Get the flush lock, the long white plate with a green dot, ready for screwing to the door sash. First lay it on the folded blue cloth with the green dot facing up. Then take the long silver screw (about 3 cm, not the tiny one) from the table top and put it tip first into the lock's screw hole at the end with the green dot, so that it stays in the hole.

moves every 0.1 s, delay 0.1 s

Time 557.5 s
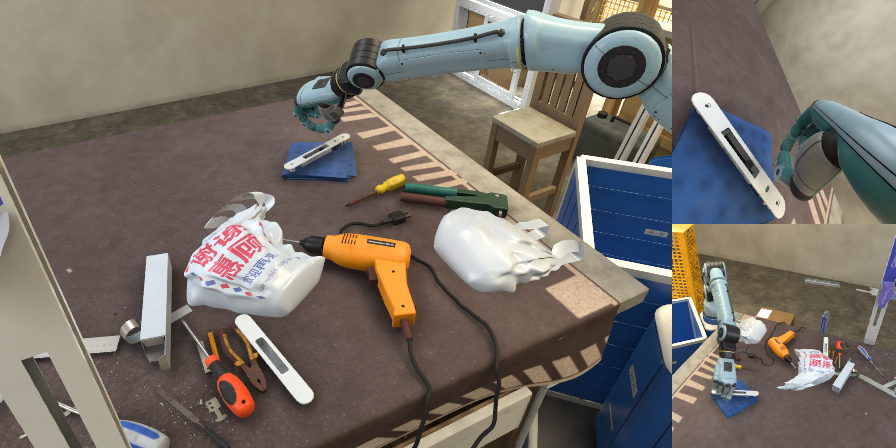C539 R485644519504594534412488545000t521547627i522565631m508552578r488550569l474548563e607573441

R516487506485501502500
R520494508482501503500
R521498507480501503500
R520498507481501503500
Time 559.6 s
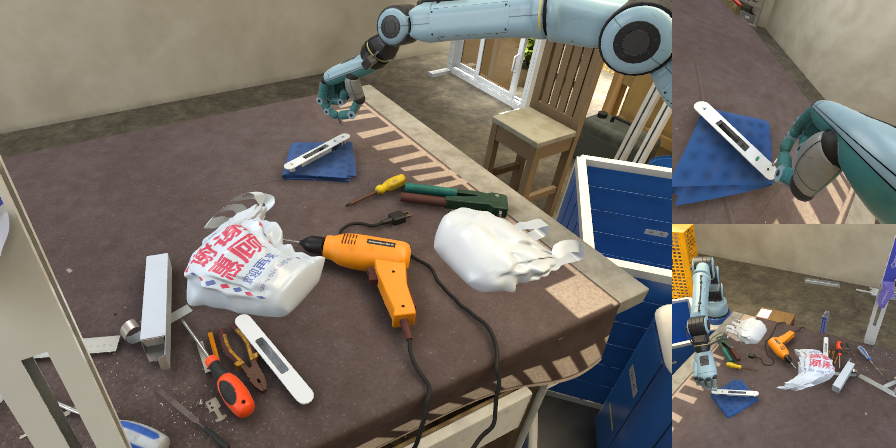C539 R497641521494600497413496549000t520547627i522565631m508552580r488549571l475548565e618568450

R505501497505500510500
R506502496505500511500
R507502496506500512500
R507503495507500513500
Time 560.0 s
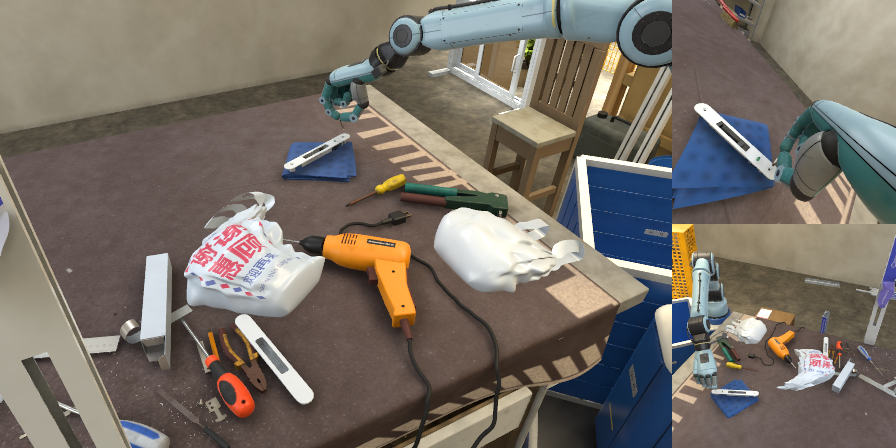C539 R498641520483599502414484548000t520547627i522565631m508552580r488549571l475548565e623563447

R507503495507500513500
R507503496507501513500
R507503497506501511500
R507503498505501510500
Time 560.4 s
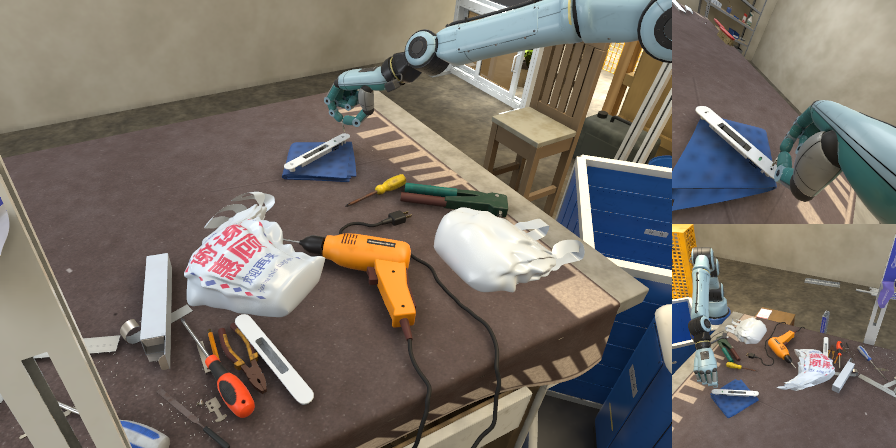C539 R500642519470595509417469547000t520547627i522565631m508552580r488549571l475548565e628561444

R506503498504501508500
R505503498504500507500
R502504500503500506500
R500506502
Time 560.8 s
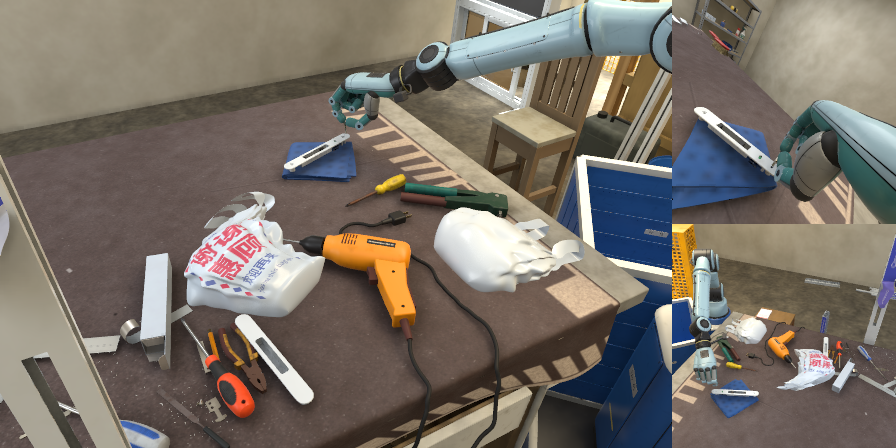C539 R501643519462592513420460546000t520547627i522565631m508552580r488549571l475548565e632567441

R499506503
R499505503
hold
hold
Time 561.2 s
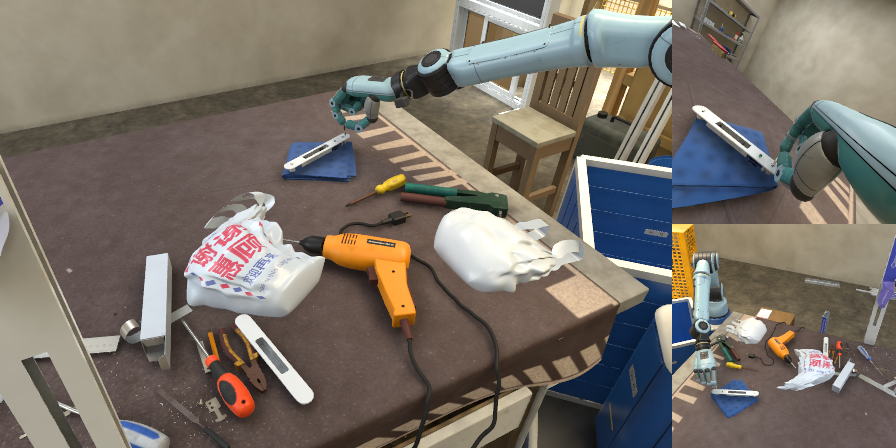C539 R501644520461591514421459545000t520547627i522565631m508552580r488549571l475548565e633571441

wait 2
R499500501
R498501502
R497501503
R498502503
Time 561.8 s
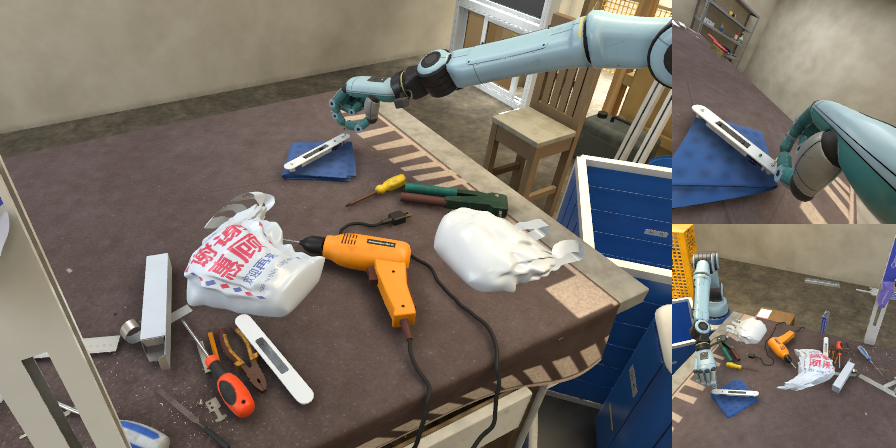C539 R500645520461591514421459545000t520547627i522565631m508552580r488549571l475548565e632571441

R498502502t501501500m500500501l500499501
hold
R499502501
R499502501
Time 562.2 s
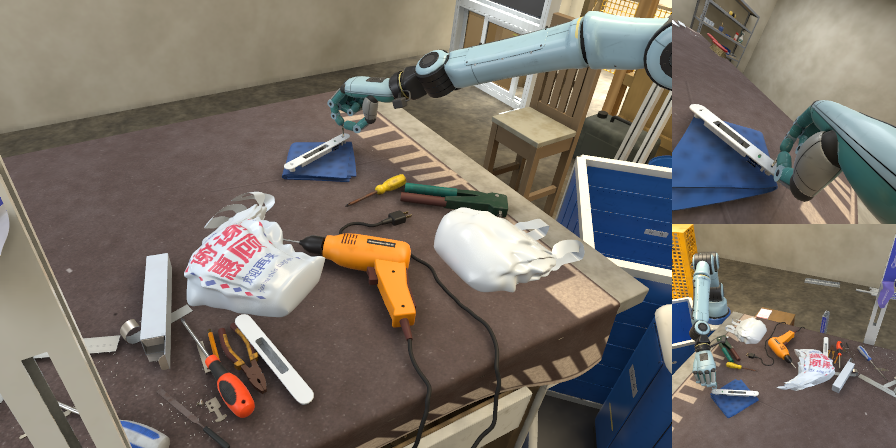C539 R500645521461591514421459545000t521547628i522565631m508552581r488549572l474547565e632572442

hold
R500503501
R500503500
R500503500
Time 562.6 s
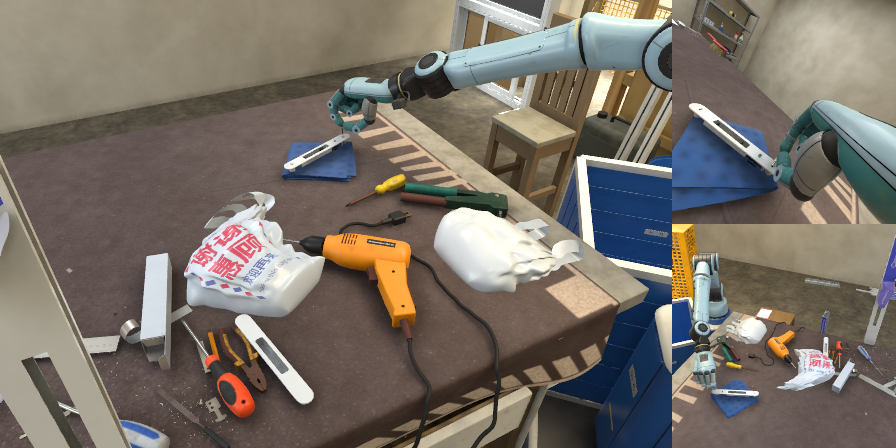C539 R499646521461591514421459545000t521547628i522565631m508552581r488549572l474547565e631572442

R500502500
hold
hold
R500499500
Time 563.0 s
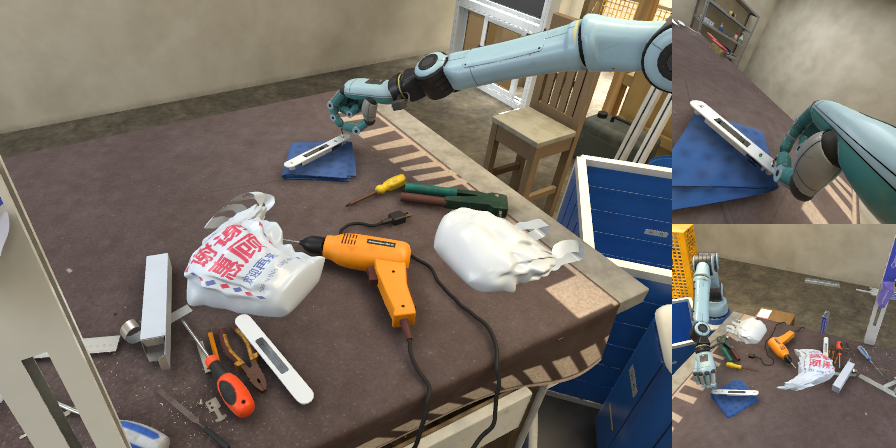C539 R499646521460591514421459545000t521547628i522565631m508552581r488549572l474547565e631573442

R500497500
R500495500i501496497m500500499l500501499
R500494500
hold
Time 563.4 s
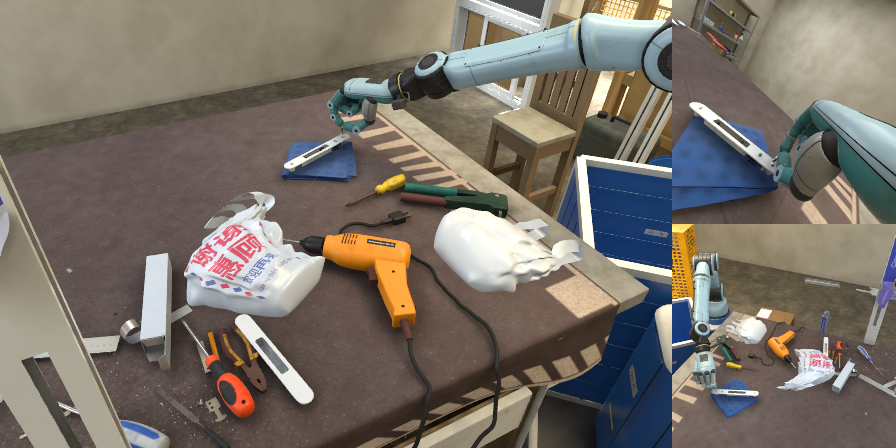C539 R499645521461591514421459545000t521546628i523565631m508552581r488549572l474548565e631572442

Rl501500500
Ri500497498m500500501
hold
hold
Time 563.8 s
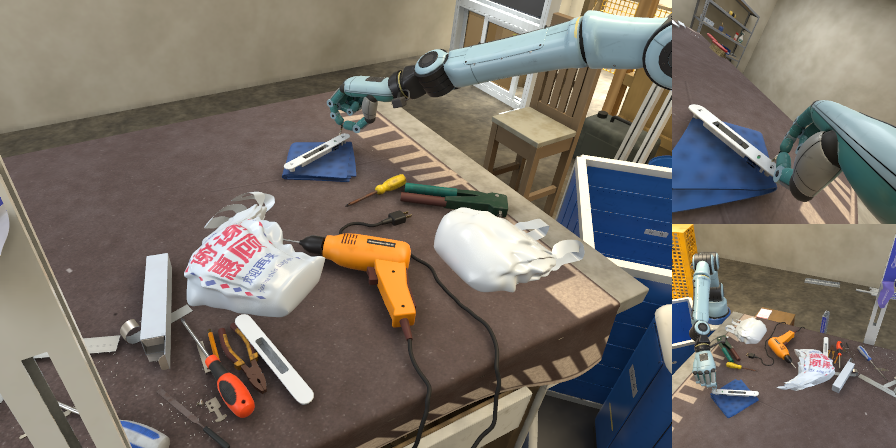C539 R499645521461591514421459545000t521546628i522564630m508552581r488549571l475548565e631571442

R501498499500500499500
R501498499500500497500
R501497498500500495500e493475503
R502497497500500493500
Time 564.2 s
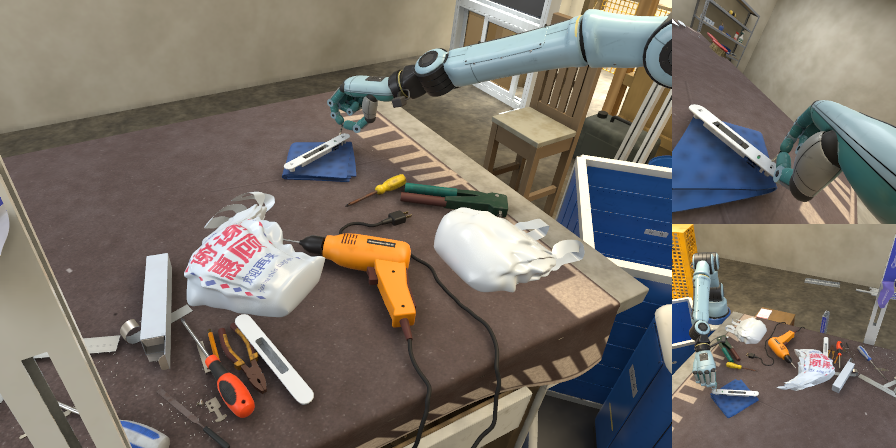C539 R500644521462591514420460545000t521546628i522564630m508552581r488549571l475548565e631568442

R502496496500500491500
R503495495499500490500
R503496495499500490500
R504498496499500491500
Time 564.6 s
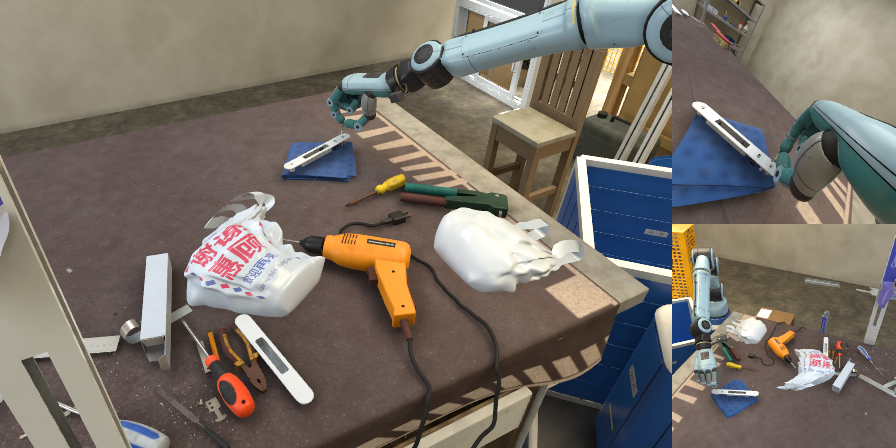C539 R500643520470594514417467545000t521546628i522564630m508552581r488549571l475548565e627559443

R503500499500500493500
R501502501500500495500
R500503502
R499504502500500498500
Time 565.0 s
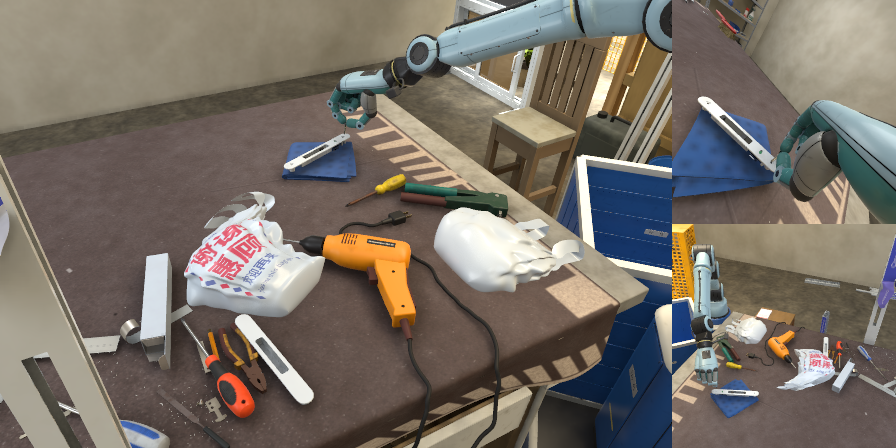C539 R501643519477596513415473545000t521546628i522564630m508552581r488549571l475548565e626557444

hold
hold
hold
hold
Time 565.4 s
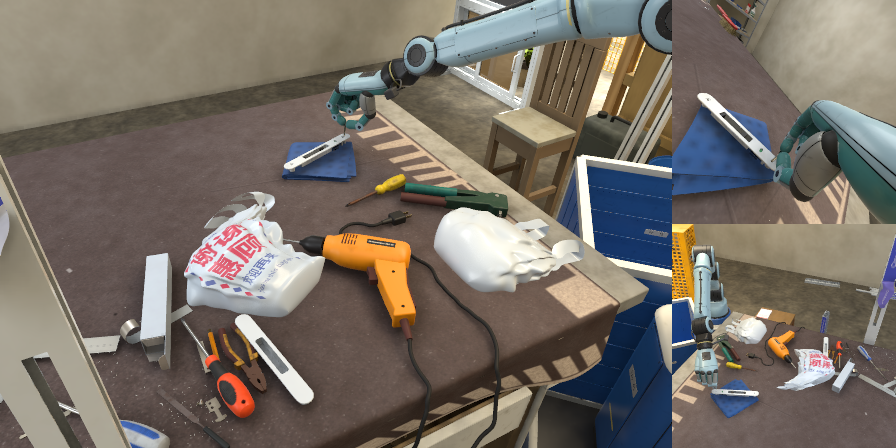C539 R501644520478597513415475546000t521546628i522564630m508552581r488549571l475548565e625558444

R500501501
R499502501
R499502502
R498502502
R499502502
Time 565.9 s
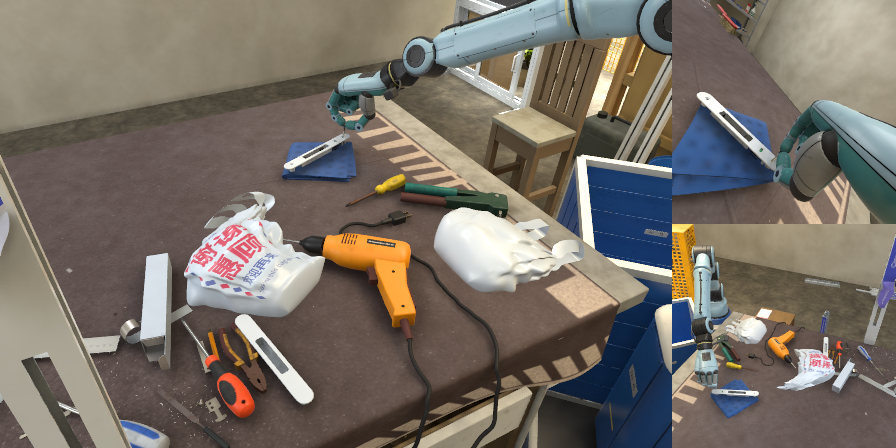C539 R501645520478597513415475545000t521546628i522564630m508552581r488549571l475548565e625558444

R499502502
hold
R499501501
R499501500
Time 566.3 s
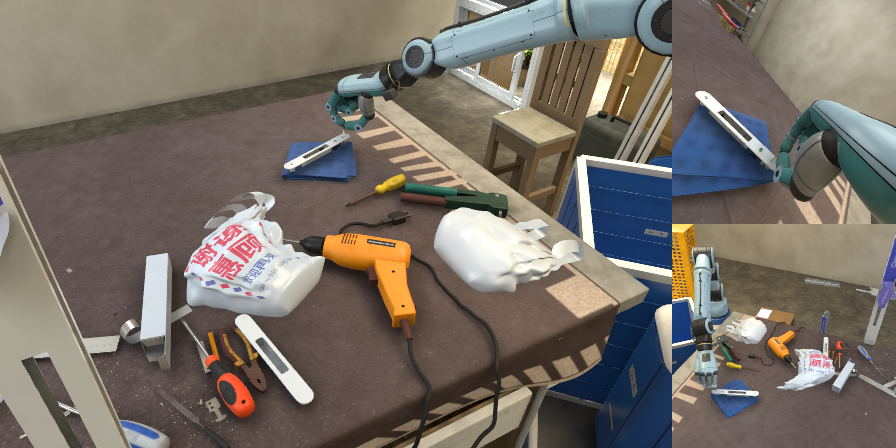C539 R501645521478597513415475545000t521546628i522564630m508552581r488549571l475548565e625559445

R499502500
R500503500
R500503500
hold
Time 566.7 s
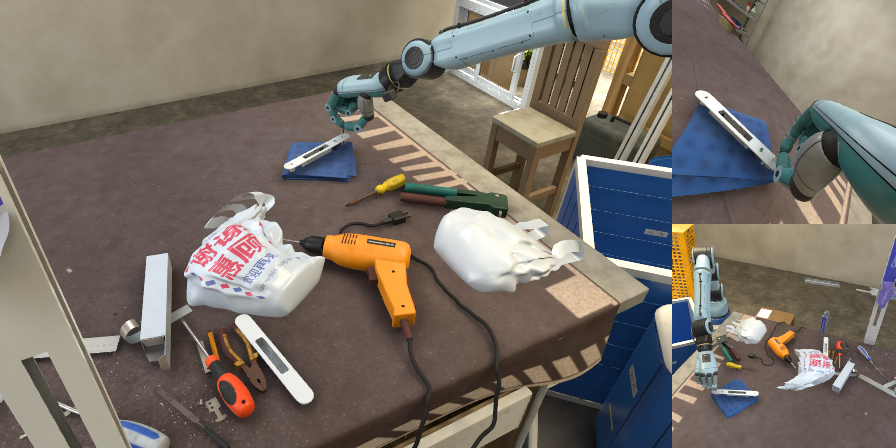C539 R500646521478597513415475546000t521546628i522564630m508552581r488549571l475548565e624559445

R500501500
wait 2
R500502500
R500503500
R500505500
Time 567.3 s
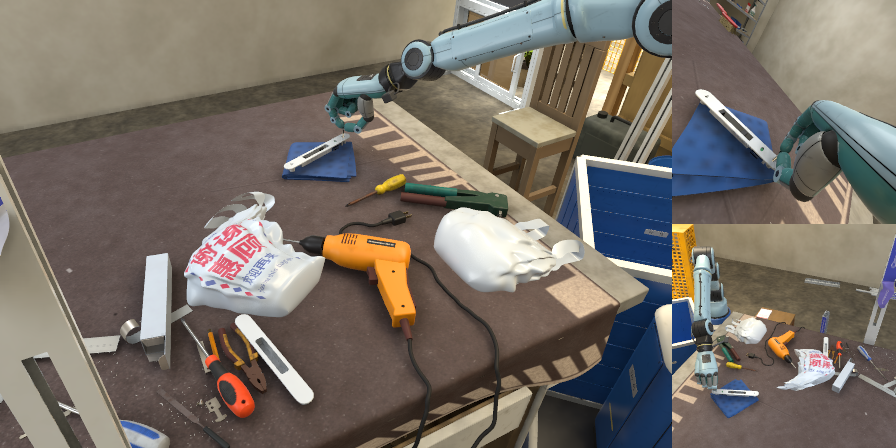C539 R500647521478597513415474546000t521546628i522564630m508552581r488549571l475548565e624560445

R500505500
R500505500
hold
R500502500
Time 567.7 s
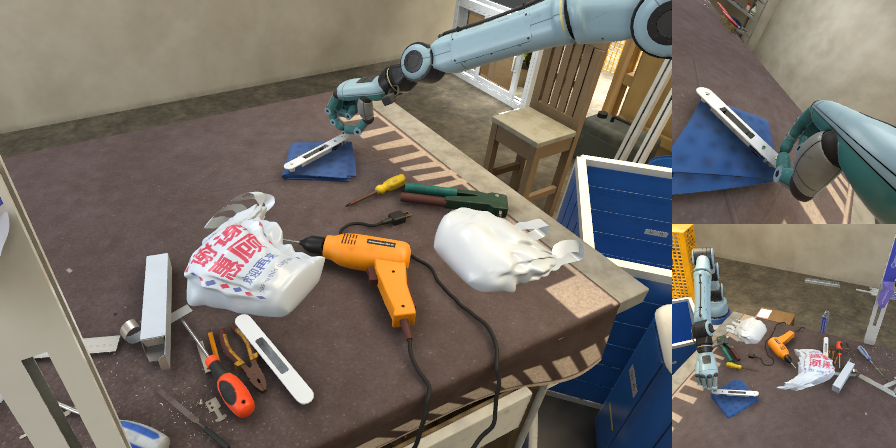C539 R500648521478597513415475545000t521546628i522564630m508552581r488549571l475548565e624560445

hold
hold
Rt500501500i501498499
Rt501500500i500499500
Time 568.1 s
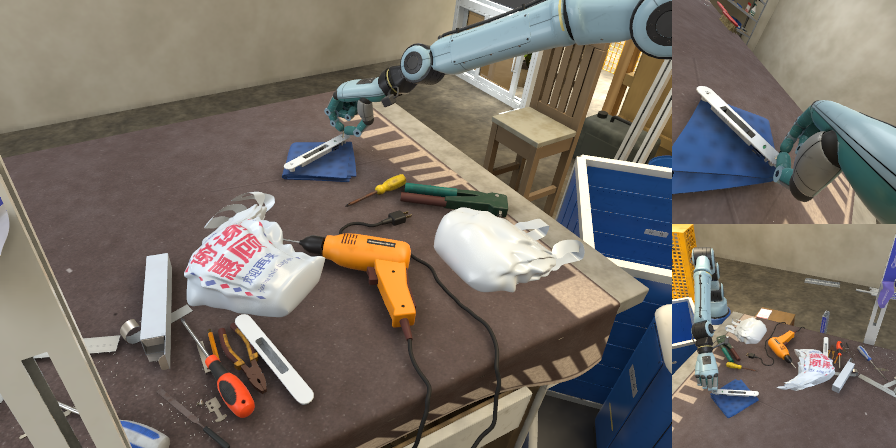C539 R500649521478597513415475545000t521546628i522564630m508552581r488549571l475548565e624560445

Rt500499500i500501500
hold
Rt500498500i500502500
Rt500496500i499505500m500500502r500500502l500500502
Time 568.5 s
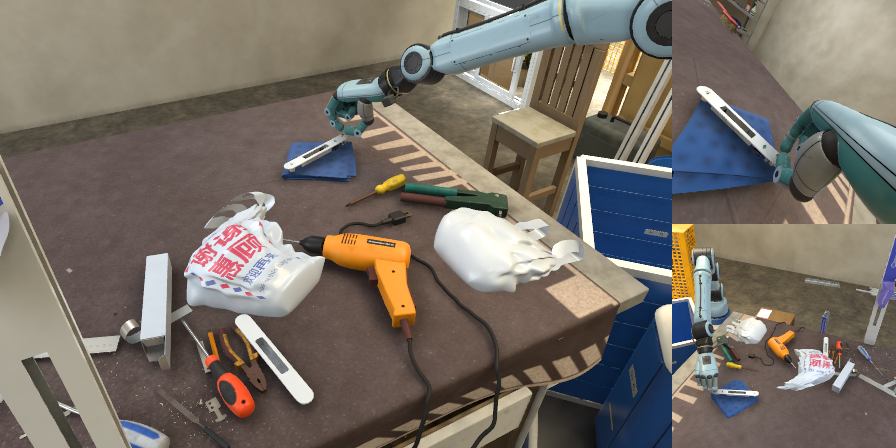C539 R500649521478597513415475545000t521544628i522565630m508552581r488549571l475548565e624560445

Rt500493500i499508500m500499504r500498503l500498503
Rm500499504r500498504l501498504
Rm499499504r500499503l501499503
Rm499500503r500500502
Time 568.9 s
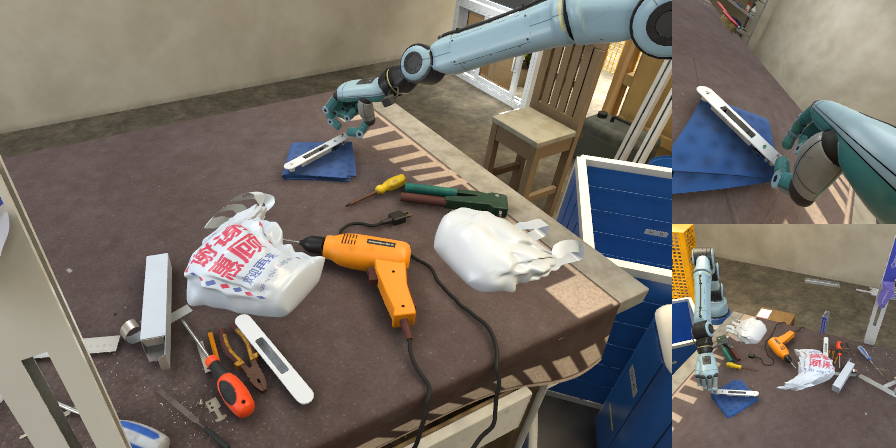C539 R500649521478597513415475545006t521538628i521573630m508551586r488547576l475546569e624560445

Rr500500502l500500502
Rr500500502
Rm500501501r500501502
hold
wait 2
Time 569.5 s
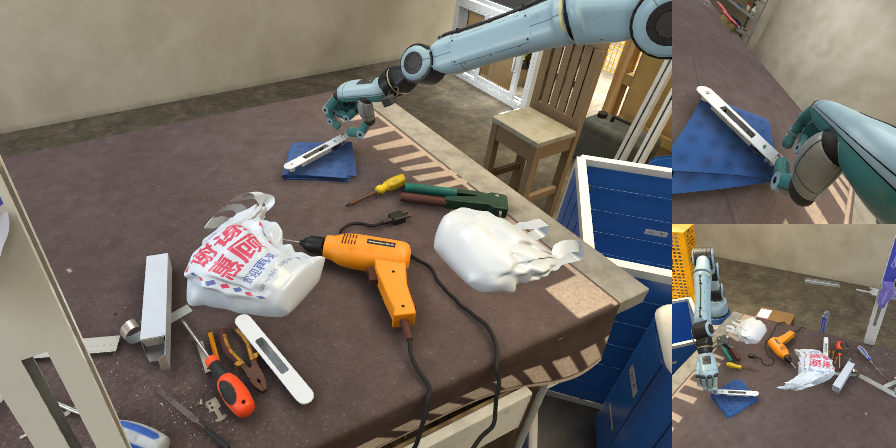C539 R500649521478597513415475545008t521537628i521574630m507552588r489548579l475546571e624560445

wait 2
R500498500i500501500
R500495500
R501487500t500497499i499503499
R502478499
R505465498t500497500
